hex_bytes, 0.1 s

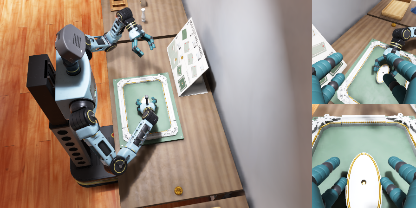R -50 1423 891, -13 58 81, 99 0 16, 71, tips 19 -43 131, 19 44 131, -19 34 132, -19 -35 131. L -43 1138 1046, 54 53 -66, -77 0 -64, 63, tips 19 40 131, 19 -39 131, -19 -39 131, -19 39 131. Base. Camera 1486, 1 85 53, 100 -1 0

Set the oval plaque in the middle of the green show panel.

7E68018118008008005E480080080080080080080080080080080080080080080080080080070A800800800800800800800800800800800800800800800
